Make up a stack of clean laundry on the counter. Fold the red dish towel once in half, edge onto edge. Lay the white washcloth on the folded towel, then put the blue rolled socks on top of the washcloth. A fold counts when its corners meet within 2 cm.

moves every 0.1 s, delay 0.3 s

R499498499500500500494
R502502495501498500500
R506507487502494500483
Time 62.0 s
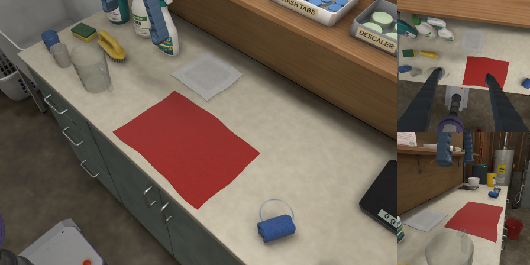C553 R448639448500600499572500431190e373491383

R511513477503489500500
R516519468504485500486
R518523463505483500500
R520525461505482499487
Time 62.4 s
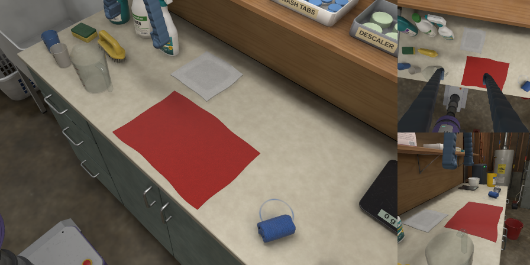C553 R451644441499600503580502440167e374490380

R520525460505482499500
R520525460504481499487
R521526460504481499500
R520526460504481499486
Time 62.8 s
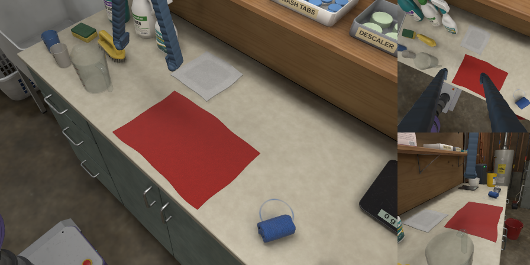C553 R460655425497599511593507464140e382491371

R520525460504481499500
R520525460504481499487
R520526460505481499500
R520526459504481499486
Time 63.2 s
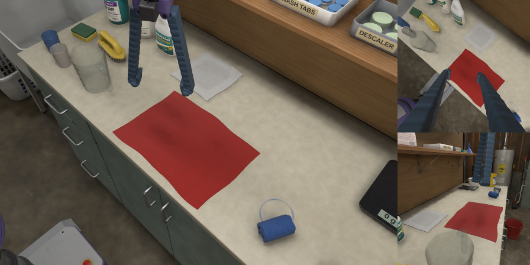C553 R468666410493598517599509490118e394496362

R520526459504481499500
R520526461504481498487
R520526460504481498500
R520525460504481499487
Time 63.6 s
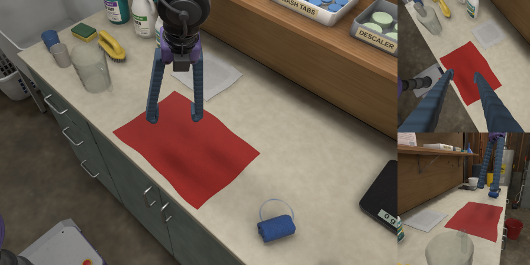C553 R479679390486596523597509523086e410506352

R520526460505481499500
R520527460505482499487
R519525461504482499500
R518523462504482499494
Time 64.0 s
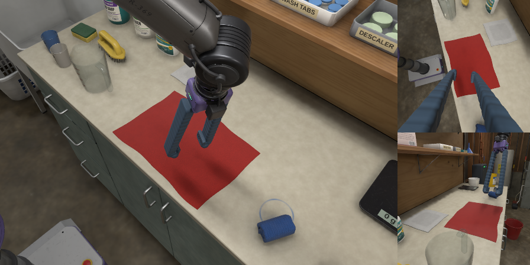C553 R488691373479594526586505550060e425519342

R516521468503485498500
R512516476502489498500
R506508486501493499500
R502502494
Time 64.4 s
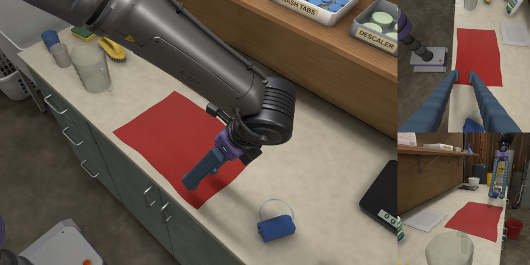C553 R496701358473593526572501570046e437536332

hold
hold
hold
hold
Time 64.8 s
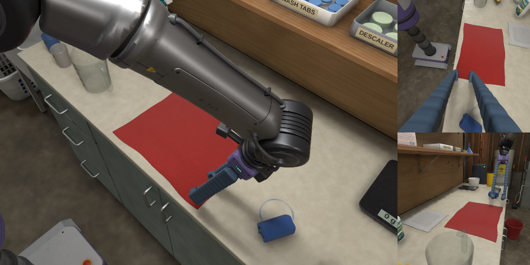C553 R497703356472592526569500573046e440540331

hold
R499497500
hold
hold
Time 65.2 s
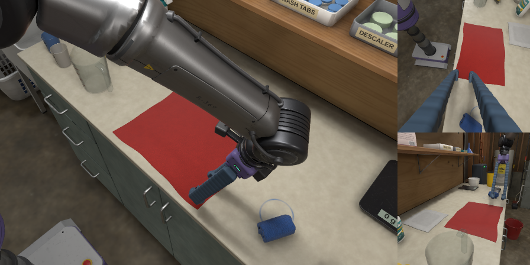C553 R497703356472593526569500573046e439540331

hold
R499500499501500500500
R499505500505502504500
R500512501510504509500
R501517501513504512500
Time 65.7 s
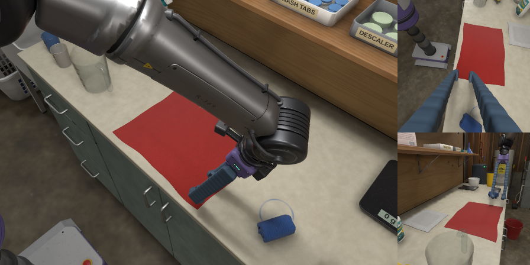C553 R497703356472592526569500573046e439539331

R500518503513504512500
R499517503511504509500
R499516501507503506500
R499512500504501503500
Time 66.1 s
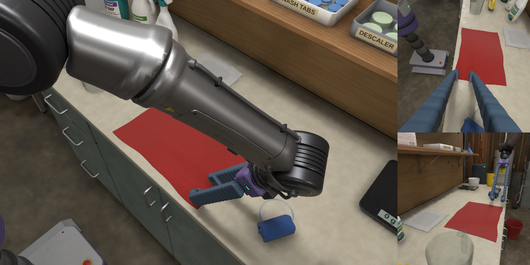C553 R497709357460582541573501569046e449561322

R499509500
R499506500
R499502499
hold
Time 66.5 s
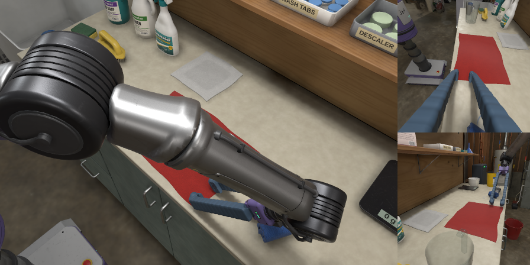C553 R497715357456576547574500567046e453574318

R499502500500501500500
hold
R499502500500500500490
R501502501
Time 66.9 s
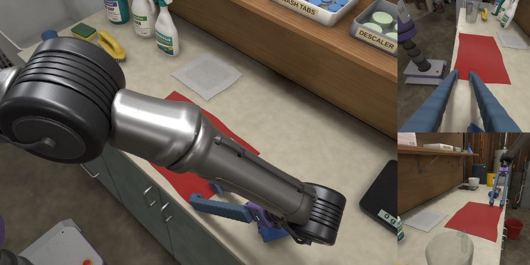C553 R497715357457577548574500567046e453574318

R502502502500500500490
R504502503500500499490
R505502504500500499490
R504502504500500500490
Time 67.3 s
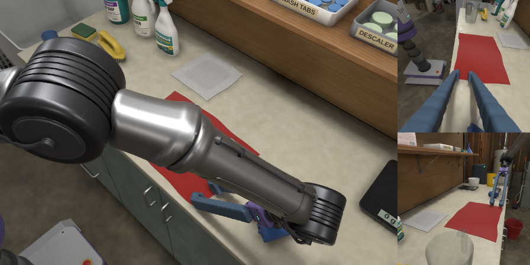C553 R497715358456576548574501567034e454575318

R504501505500500500490
R504502505500500500492
R504502504501501500493
R503502502
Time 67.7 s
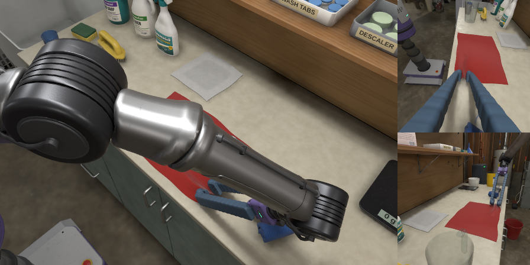C553 R499715359457577547574500567014e454576319

R501502501500500500495
hold
hold
R496493503497500496500
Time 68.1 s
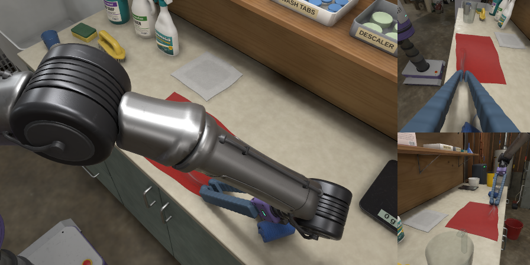C553 R501715360457576548575500567002e455578319

R492484506494500493500
R488477509492500491500
R488476508491500490500
R487477510491499490500
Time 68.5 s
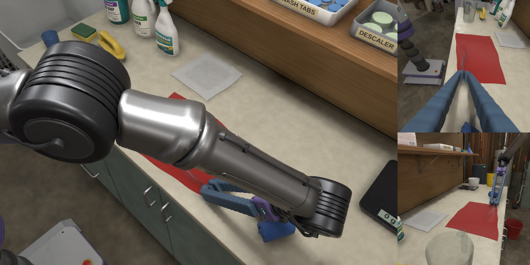C553 R500714361459579546574499567002e451567322

R484478513490499491500
R483479514490499491500
R482479514490500490500
R481478516490500489500
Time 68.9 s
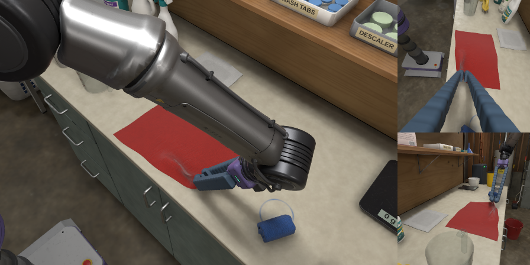C553 R494705366473589536574496567002e438537332

R480477517489499489500
R479477518489499489500
R477476520488500488500
R476474520487500487500
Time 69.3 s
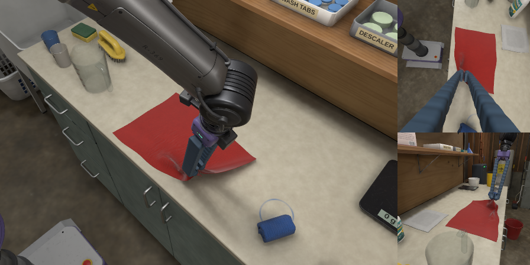C553 R485695373491598520573493568002e420514344

R478476518489500488500
R482481515491500491500
R485484512492500493500
R486483512493500493500
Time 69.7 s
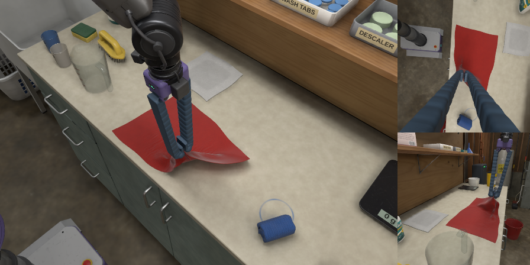C553 R477686381509599504571490569002e397497358

R485483512493500492500
R485483512492500492500
R489487509494500494500
R495494504
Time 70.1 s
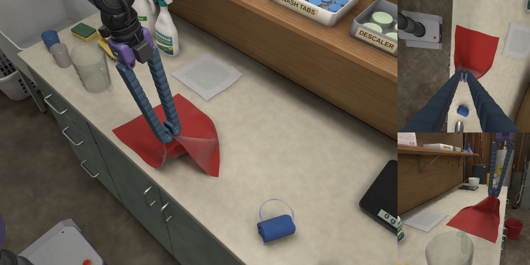C553 R470679387522597493570489571002e384491367

hold
hold
hold
R500498500500500499500
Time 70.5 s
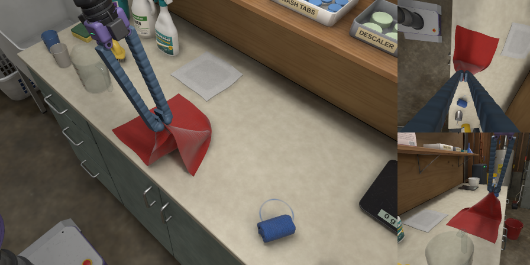C553 R466675390529595486569489572002e379489371

hold
hold
hold
hold
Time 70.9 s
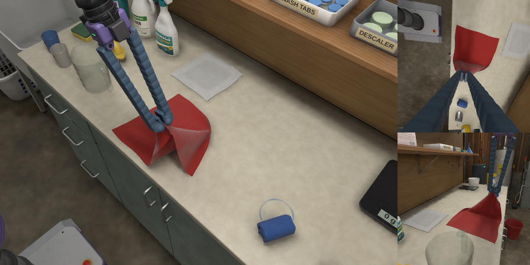C553 R467675390529595486569489572002e379489371

hold
hold
hold
hold
R506507497498501497500
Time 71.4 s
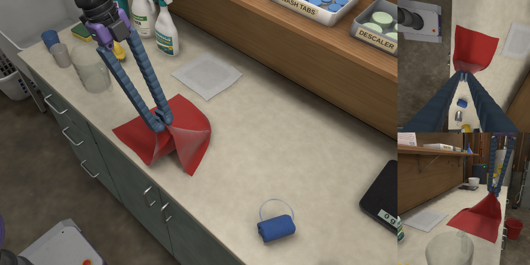C553 R466675390529595486569489572002e379489371

R513516496495502494500
R518523497493502492500
R520525497492502491500
R522527496491502489500
R525530496491501488500
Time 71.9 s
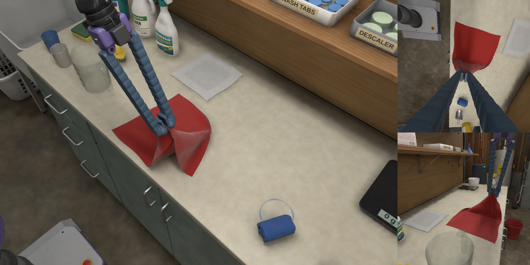C553 R471682389534592480570489571002e384495377

R527532497490501488500
R527531496490502488500
R525531496491502488500
R524530496491501488500
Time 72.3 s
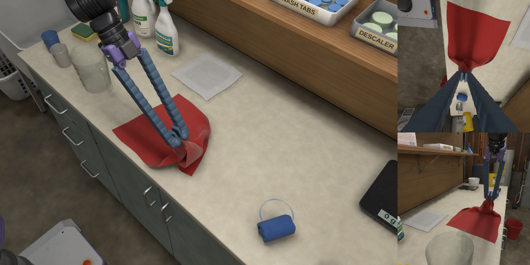C553 R482696387546582467570488570002e396510394

R522527496492501489500
R517520496494501491500
R511512497496500494500
hold
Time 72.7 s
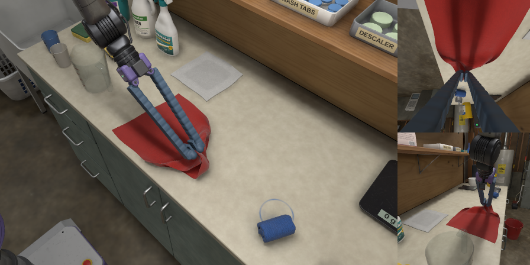C553 R491708386556571456571487569002e407533411

R500500499
R499499499500500500500
hold
R500499499
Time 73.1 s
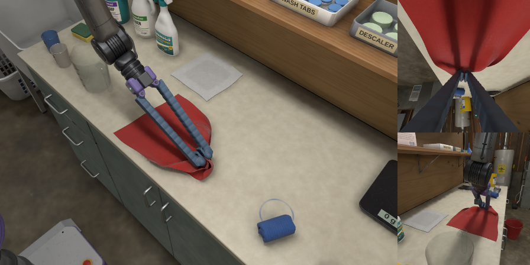C553 R495713385560564452570486570002e409541415

R498496499501500500500
R492489500503499502500
R486481502505499505500
R480472502508499508500
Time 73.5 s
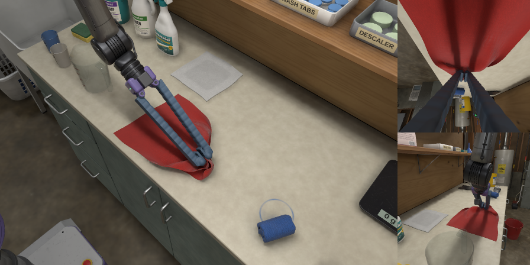C553 R495713385560564452570486570002e409540415

R477468503509498511500
R474465503510498512500
R474464503510499512500
R474465504510499512500
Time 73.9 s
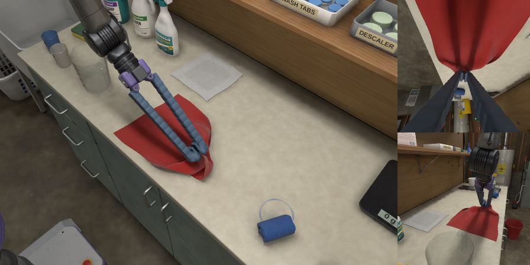C553 R489704386556572460570485570002e402522404

R474466504509498511500
R475467504509498510500
R477469504508499510500
R481473503507499509500
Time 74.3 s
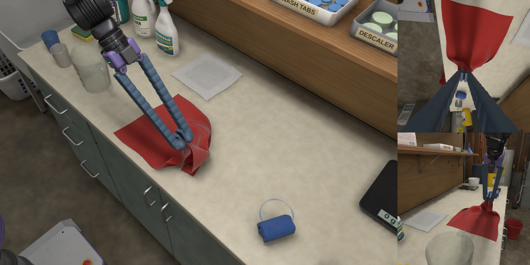C553 R476688388543587474569486571002e389501385

R484478504507498508500
R490485502504499505500
R496493501502500503500
hold
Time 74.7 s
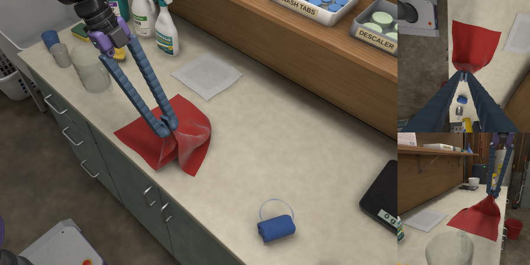C553 R467677390533593485569487571002e379490372

hold
hold
hold
hold
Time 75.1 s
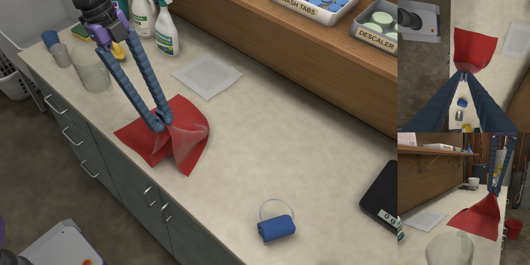C553 R467676390530595487570488571002e378489370

R499498498
hold
hold
hold
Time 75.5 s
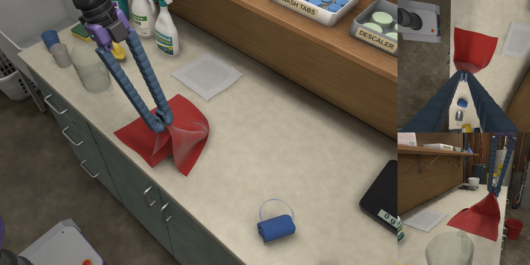C553 R467675390530594487570488571002e378489370

hold
hold
hold
hold
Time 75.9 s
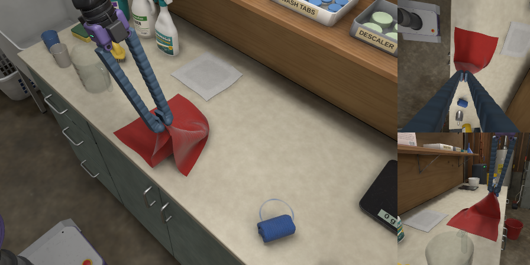C553 R466675390530594487570488571002e378489370

R494506505498500497500
R488514511496500495500
R484518516494501494500
R483520516494501494500
R482522517494501494500
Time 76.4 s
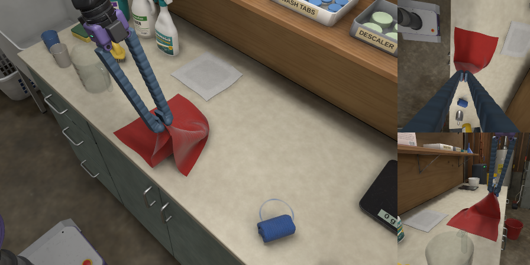C553 R464678392534593484569487571002e378490375

R479524520494501492500
R477527522493501491500
R476529523492501491500
R476529523492501491500
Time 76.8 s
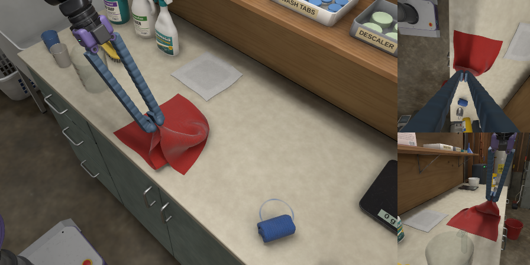C553 R457687398541588475569488571002e378499394

R476529522493501492500
R476528522493501492500
R477527521493501492500
R479524519494501492500
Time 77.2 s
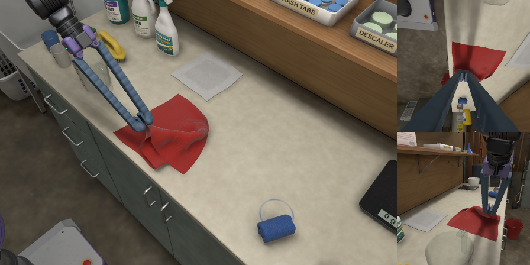C553 R446702409554576463568486572002e373517424

R484518514496501495500
R490510507498500497500
R496504502
hold
